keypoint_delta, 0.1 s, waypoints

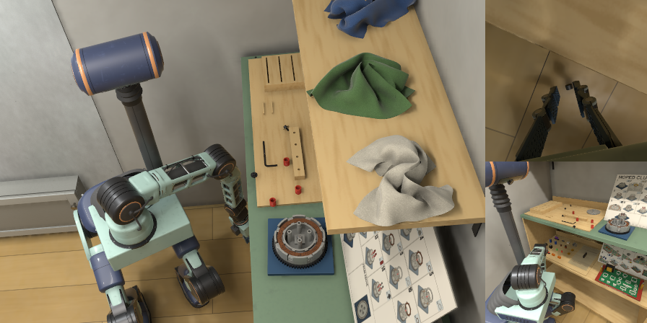R -157 2050 1237, 13 99 1, 65 -8 -75, 29. Base. Camera 2109, -7 77 63, 100 9 0

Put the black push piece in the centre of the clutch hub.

R504505497497501498504499504 B500500500
